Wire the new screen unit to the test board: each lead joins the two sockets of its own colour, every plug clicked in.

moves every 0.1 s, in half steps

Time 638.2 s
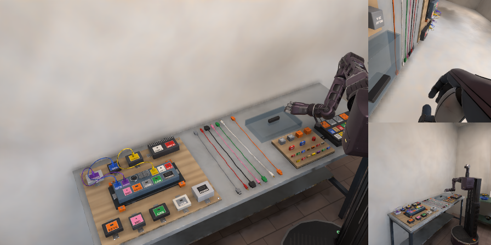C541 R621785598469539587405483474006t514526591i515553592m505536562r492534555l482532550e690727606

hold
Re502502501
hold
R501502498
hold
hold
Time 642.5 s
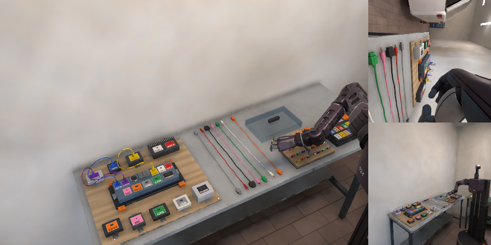C541 R587789532451565558416485448006t514526591i515553592m505536562r492534555l482532550e676737557

R496512501466498476500e521504492
R494512500466498476500e509502497
R494512500466498476500e499494502
R494512500466498476500e492492504
R494514500466498476500e487490506
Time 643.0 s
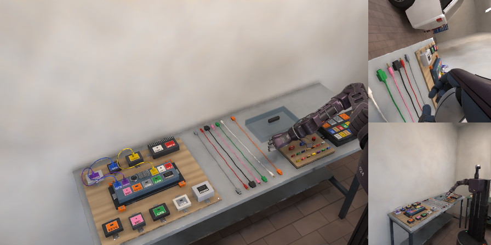C541 R587792532466587535414487450006t514526591i515553592m505536562r492534555l482532550e678736557

R494514500466500476500e485492508
R494514500466500476500e478488510
R494514500466500476500e474486510
R494516500466498474500e471486512
R494516500466498474500e467488510
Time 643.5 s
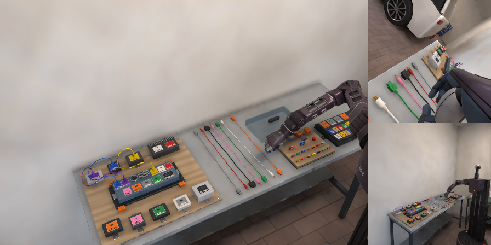C541 R586796531485598508412490453006t514526591i515553592m505536562r492534555l482532550e673734559

R493516502466500476500e468494509
R493516502466500476500e472510503
R494516500466500476500e473528498
R494516498464498476500e472536495
R494518498464498476500e465528497
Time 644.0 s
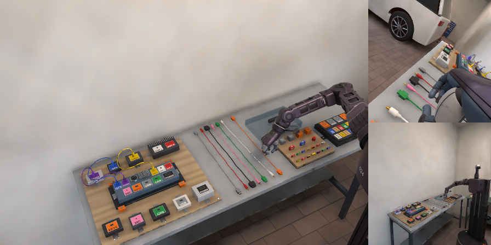C541 R585800531505598479411495454006t514526591i515553592m505536562r492534555l482532550e666737559

R494520498466498474500e458518499
R494522500466498474500e454516498
R494532500468498477500
R494552500471500480500
R494572498476500484500
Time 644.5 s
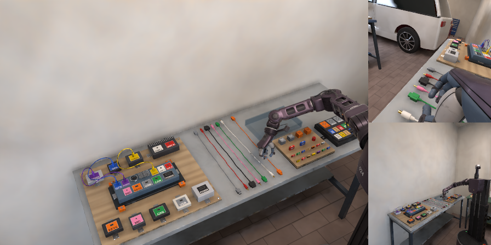C541 R584809531523586454411499454006t514526591i515553592m505536562r492534555l482532550e655744558

R497578497487498489500
R497566495
R499540496
hold
hold
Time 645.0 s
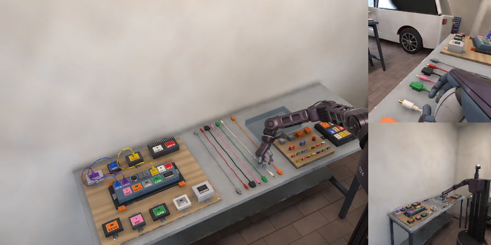C541 R584819531526583451412500453006t514526591i515553592m505536562r492534555l482532550e650756552

hold
hold
hold
R500500500
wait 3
R505510491505504504500t500498500i500501500
R512522483511506506500
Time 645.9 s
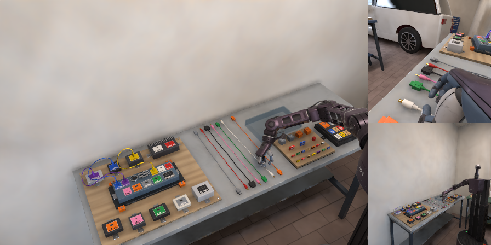C541 R584820530524584452411500455007t514525591i515553592m505536562r492534555l482532550e651756552

R516530478511504506500i500501500
R511532478
R508528482
R504522487
R503512490
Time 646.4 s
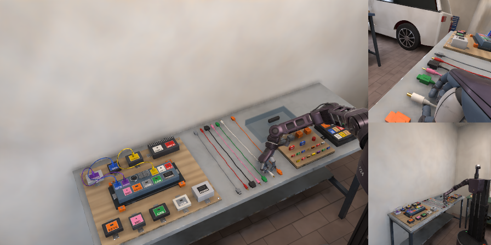C541 R587827526522586455410500456008t514524591i515554592m505536562r492534555l482532550e654758551

R502506494
hold
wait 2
Rt500505500i500495500
hold
Ri501495500
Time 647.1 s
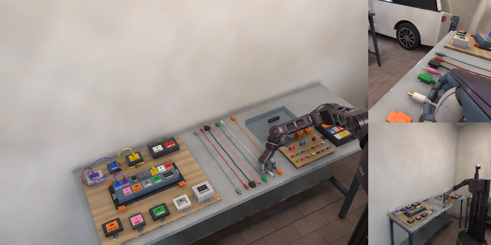C541 R587827526522586455410500456002t514528591i515550592m505536562r492534555l482532550e654759551

Ri501495500
Ri501495500
Rt500502500i500495500
Rt500503500i500496499
Rt500499500i500499500
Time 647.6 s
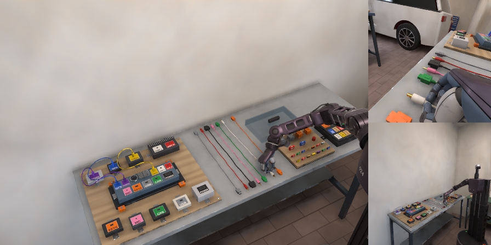C541 R587827526522586455410500456000t514530591i516545592m505536562r492534555l482532550e654759551

Rt501504497i501495497m500500499r500500499
Rm500500498r500500498l501501499
Rt501505497i501495497m500500498l501501498
Rt500506498i501494497m500500497r500500498
Rt500507497r500500498l500500498
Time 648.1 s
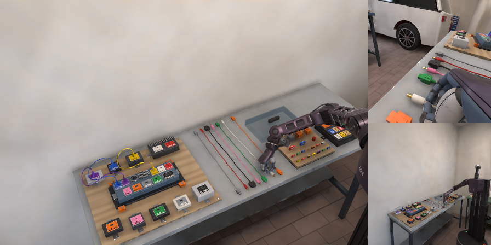C541 R587827526522586455410500456000t514530591i516545592m505536559r492534553l482533548e654759551

Rm500500497r500500498l500500498
Rt501506497m500500497r500500498
Rr500500498l500500498
Rm500500497r500500498
hold
Rr500501498l500501498
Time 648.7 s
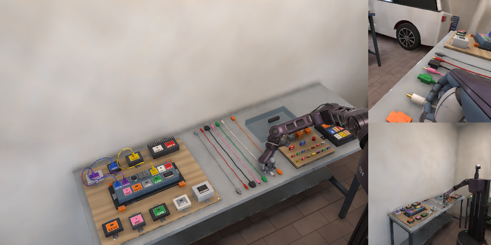C541 R587827526522586455410500456000t514530591i516545592m505537554r492534549l482534545e654759551

Rm500501499
hold
hold
R501472498m500501499r500501499l500501499e505472516
R501442498502502501500e509448530
R500418500e511428537
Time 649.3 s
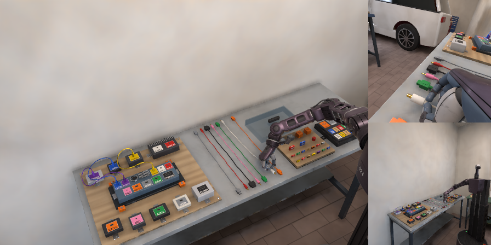C541 R587822526522587455410500456000t514530591i516545592m505538553r492535548l482535543e655754554

R501410498t501507496i502493495r499501499e510424535
R501406498t501509496i502492495e507424530
R501406498t501510495i501491494e512432523
R501406496t501509496i499493495e518448514
R501408496498500499500t502509496i500492495e523476505
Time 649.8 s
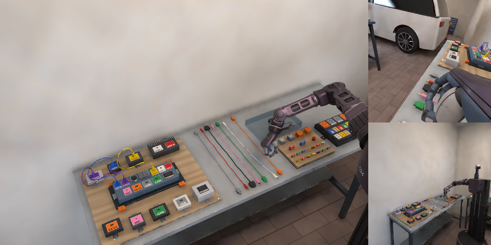C541 R587797526522587456410500456000t514534589i517541590m505538553r491536547l481535543e658737560

R501416498t502510495i501491494e526500498
R500432500i502490494e523514495
R500458500t503510495i502490493e512512495
hold
Rt503509496i502492495m500500499r500501499
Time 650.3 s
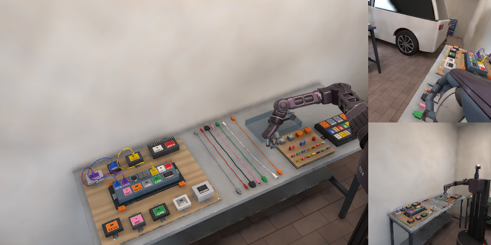C541 R587785526522587455410500456000t513534589i516541591m505538553r491536547l481535543e663738560

Rt502503499i501497498m500501498r500501498l500501499
Rt501500500i500499499m500499500r500501500l501500500
Ri500500499m500499503r500499502l501499502
Ri500499499m500499504r500498503
Rt501501499m500499504r500498503l500499503
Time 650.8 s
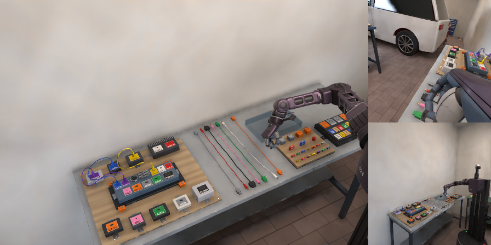C541 R587785526522587455410500456000t514533590i517542591m505537555r491535548l482535544e662738560

Rl500499502
hold
Rm500500501r500500501
B499501496
B498504484
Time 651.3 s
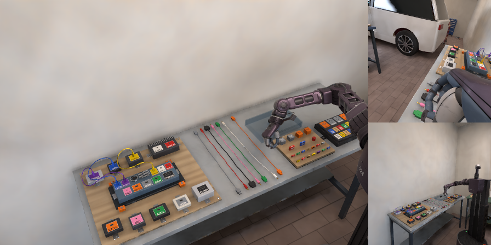C541 R588786527521587455410500457000t514533589i517542591m505537557r491535550l482534546e663738560

B495509467
B493514451
B491518440
B491520434
B491519435
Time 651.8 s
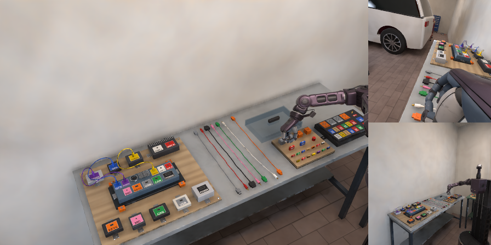C541 R610785534512587452403500476000t514533589i517542591m505537557r491535551l482534546e688738553

B492517440
B493514450
Rt501502500i500498499 B495510464
B497506481
hold
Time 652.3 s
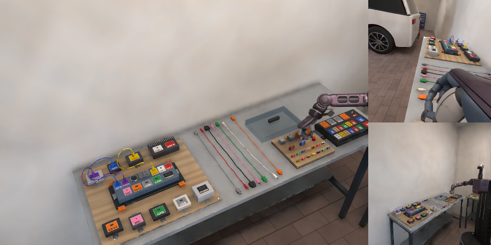C541 R627785537505587450400500490000t514533590i517542591m505537557r491535551l482534546e709738542

hold
hold
hold
hold
hold
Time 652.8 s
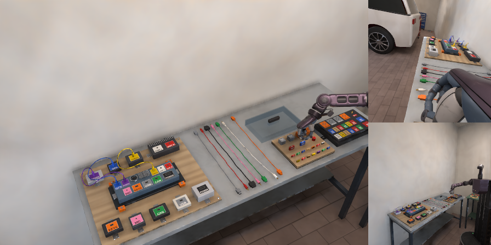C541 R626785537505587450401500490000t514533590i516542591m505537557r491535551l482534546e709738543

B505502497
B512506493
B521510488
B529513483
B536516478
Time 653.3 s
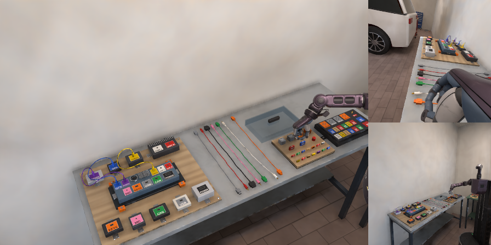C541 R621785537503587450400500493000t514533590i516542591m505537557r491535551l482534546e704738540

B542520474
B548522471
B554524468
B558525466
B561527464
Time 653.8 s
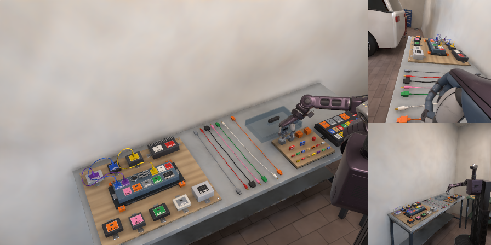C541 R602785541497587450400500506000t514533590i516542591m505537557r491535551l482534546e686738533

Ri500499499 B562528463
Rt500501499 B564528462
B565528461
B563527462
B560526464
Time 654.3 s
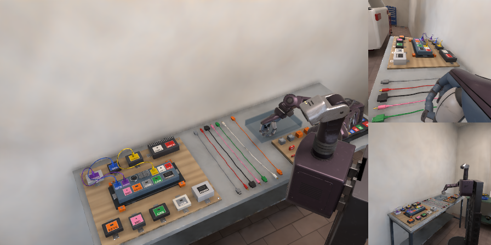C541 R582785546491587451402500519000t514533590i516542591m505537557r491535551l482534546e664738528

B557525466
B552524469
B548522471
B541518475
Ri501498499 B535516479
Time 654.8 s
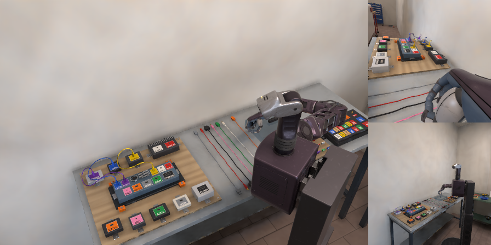C541 R565785554485587453405500531000t514533590i516542591m505537557r491535551l482534546e645738526

B526512484
Ri500498499 B519509489
Rt501502499 B511505494
hold
hold
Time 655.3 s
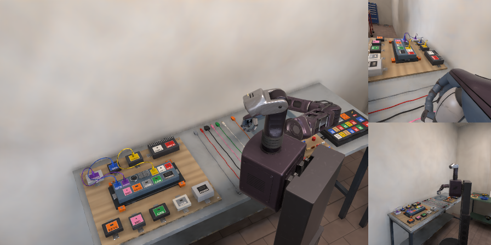C541 R561785556483587453406500533000t514533589i516542591m505537557r491535551l482534546e639738525

Rt501502500
hold
hold
R496504507500510500500t500501499i500499499l501500501
R494506517500522500500t500498500i499504500m500500502r500500502
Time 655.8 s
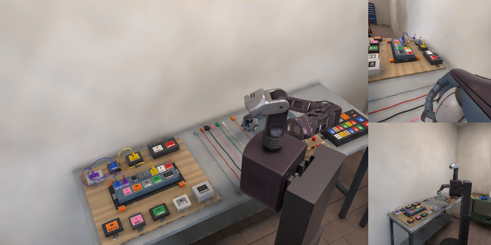C541 R561786557482587454407500537000t514533590i516543591m505537557r491535551l482534546e639738525

R491508527497532501500t500493501i499510501m500501503r500500503l500500501
R490510532497538501500t500491501i498512501m500501503l500500501
R489510534497542501500m500500502l500500501
R491510535499542502500t500497500m500500502r500500502l500500501e504514489
R490510532499542502500i500501500l500500501e503512490
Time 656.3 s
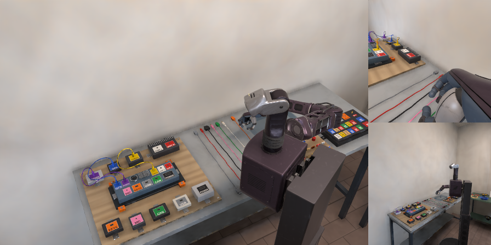C541 R559788565466586461424500565009t514524591i514555592m505537561r492535554l482534548e639739524

R489512534499542502500m500500501l500500501
R489512534499542502500r500499501l500500501
R489510534499540502500m500499501e496498505
R488510532497540501500e495510503
R487510534497542501500l501500501e492514504
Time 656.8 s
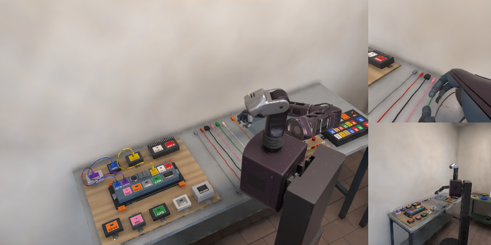C541 R556791574454585473450501587009t514524591i515555592m505536562r492534556l482534549e639740524

R487510534497544501500
R487510534499542502500
R488510532499542502500l500499501
R489510534497542501500
R489510534497542501500
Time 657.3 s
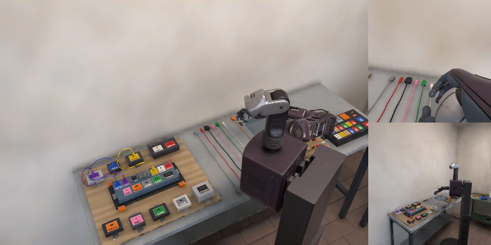C541 R553793584446584490484502599009t514524591i515555592m505536562r492534556l482533550e635748524

R487512534497542501500
R485512533499542502500
R485512533499542502500
R485510533500542500500
R486510531498542499500
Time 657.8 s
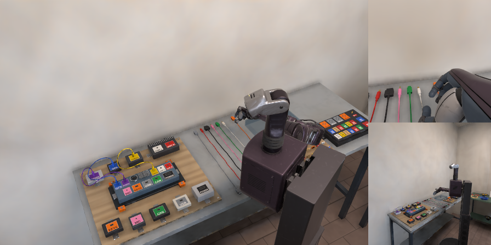C541 R550796593445583508519503598009t514524591i515555592m505536562r492534556l482533550e625762523

R485510533497542501500
R485512533497542501500
R485512533497542501500
R486510531499542502500
R486510531499540502500
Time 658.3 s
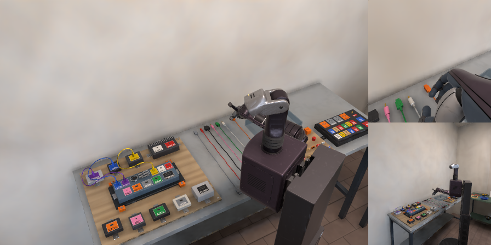C541 R547798602450582526552505585009t514524591i515555592m505536562r492534556l482533550e609772525

R485510533498542499500e430516515
R485514533498542499500e427510517
R485522535500542500500
R486542531499538502500
R488562525499532502500
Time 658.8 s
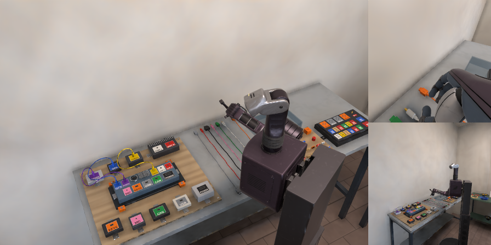C541 R545805611460583540578507562009t514524591i515555592m505536562r492534556l482533550e591776528

R491574514500520500500
R497570503
R501546498
hold
hold
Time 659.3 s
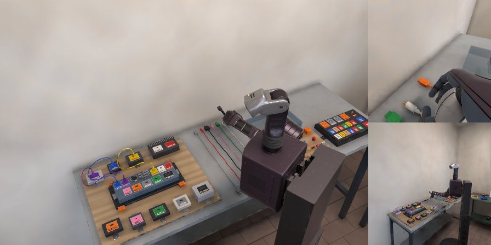C541 R544816612463583543581507558009t514524591i515555592m505536562r492534556l482533550e584778527

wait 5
R499498497
hold
hold
hold
R495512503501506498500t500501499i500497499
R492526506502514494500t501505498i501494497m500500498r500500498l500500498
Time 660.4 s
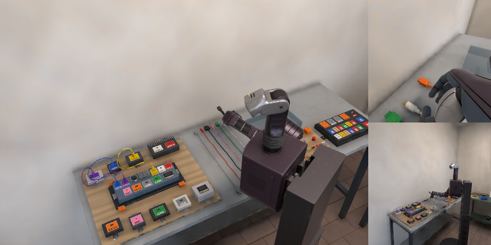C541 R544817612465583543583506556007t514525590i515554592m505536562r492533556l482533550e583778527

R489536507504520493500t501502499i501497499m500501500r500500499l500500499
R489538507505522491500t501506498i501495498m500500498r500501498l500500498
R489536509504516493500t500499500i500499500m500500501r500500501l500500501
R487534513501510496500t499498501i499503501
R491528514i499504502
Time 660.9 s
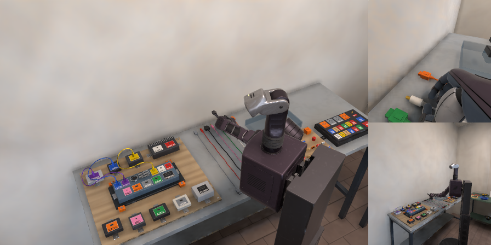C541 R542826616475583549590501544004t514527590i515551591m506536562r492533555l482533550e570775529

R493522510500502500500t500498501
R496512505
R497504501
hold
hold
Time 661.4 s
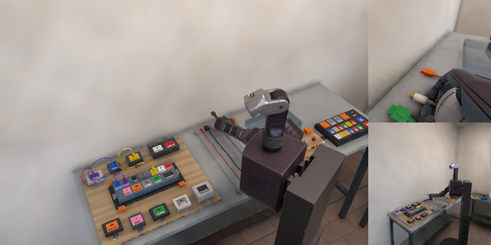C541 R541828617475583550590501544006t514526590i515553592m506536562r492533555l482533550e566773530

Rt500505500i501495500
hold
Ri501495500
Rt500502500i500495500
Rt500500499i500497498
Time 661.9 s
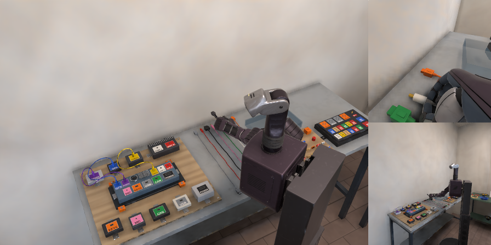C541 R541828617475583550590501544000t514529591i515548593m506536562r492533555l482533550e566773530

Rt501506497i501492496m500500498r500501498l501500498
Rt502511494i503488493m500500497r500500497
Rt502513494i503488493
Rt502513493m500500497r500500498l501500498
Ri503488492r500500498
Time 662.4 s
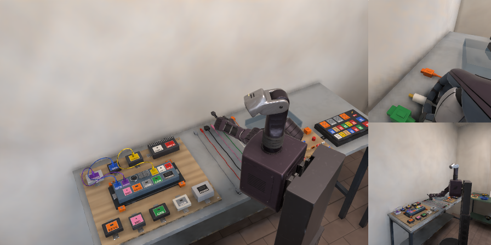C541 R541828617475583550590501544000t515529591i515547592m506537558r492534552l483533547e566773530

Rm500500497r500500498l501500498
Rr500500498l500500498
hold
Rm500500498r500500498l500500498
R500498500
R501494498
R501490498m500501498r500501499l500501499
R501488498
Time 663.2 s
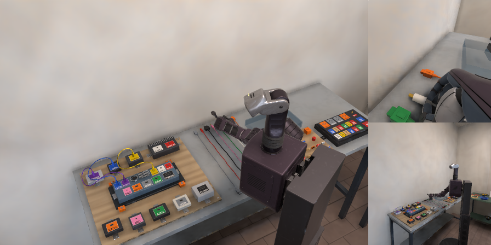C541 R541827617475583549590501544001t515529591i515547592m506537554r492534549l482533544e567774530

R498488499
R498490499
Rr499501499l500501499
R501496498
hold
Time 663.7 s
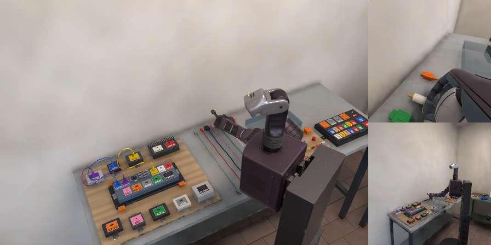C541 R541825617475583550590501544001t515529591i515547592m506538553r491535548l482535543e568774530

hold
hold
R500472500
R500444500e523500505
R501422498e529498507
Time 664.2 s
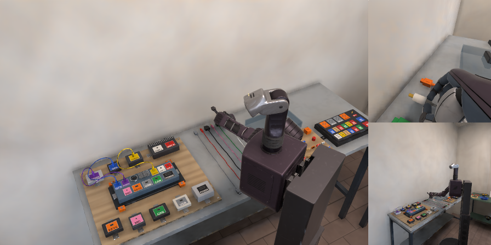C541 R541818617475583550590501544001t515529591i515547592m506538553r491535547l482535543e570774530

R499416497
R496408499e499502497
R496406499502500501500e455514475
R498408499e422516462
R503414499501502498500e410502467
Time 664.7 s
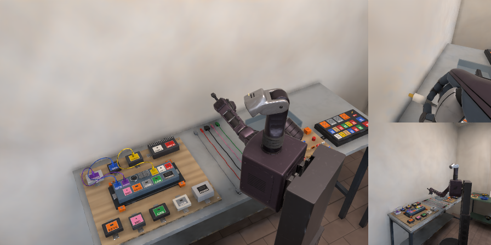C541 R541796617474583550590501544001t515529591i515547592m506538553r491535547l482535543e565776527

R503422497e419490478
R501434498e435484487
R499462497e460488493
hold
hold
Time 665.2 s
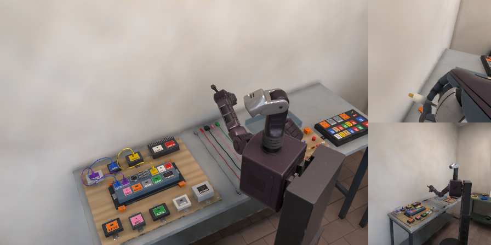C541 R541785617475583550590501544001t515529591i515547592m506538553r491535547l482535543e552773524

hold
R501500498
R501496498
R501484498e500484500
R501466498e500466500
R499448497e499452502
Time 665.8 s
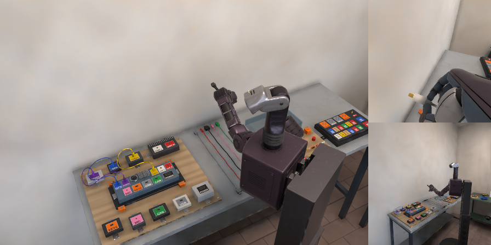C541 R541781617475583550590500544001t515529591i515547592m506538553r491535547l482535543e552770524

R499444497e497450501
R498448499e497452501
R500456500e500456500
R501458498e500458500
R501460498e501458498
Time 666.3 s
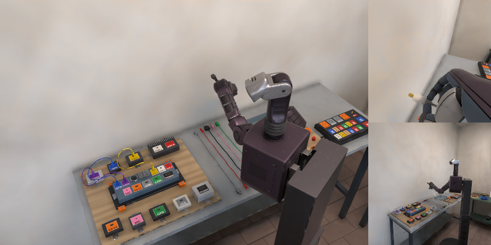C541 R541768617475583550590500544001t515529591i515547592m506538553r491535547l482535543e552759524

R499472497e503462497
R499488497
hold
hold
hold
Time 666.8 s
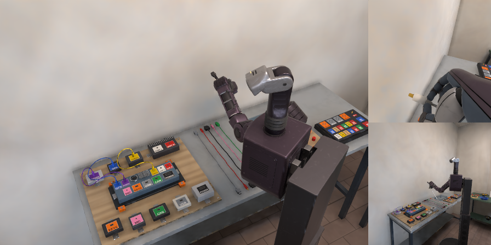C541 R541766617475583550590500544001t515529591i515547592m506538553r491535547l482535543e552754524

hold
hold
B498501497
B494506487
B488512471
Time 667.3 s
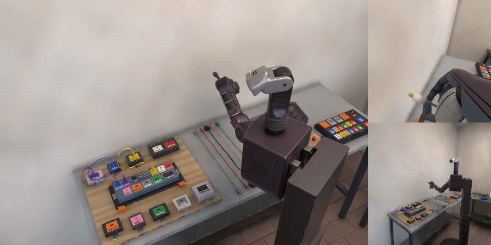C541 R546767616477583550591500541001t515529591i515547592m506538553r491535547l482535543e554754523

B481519455
B476525444
B473529435
B472531431
B472531430
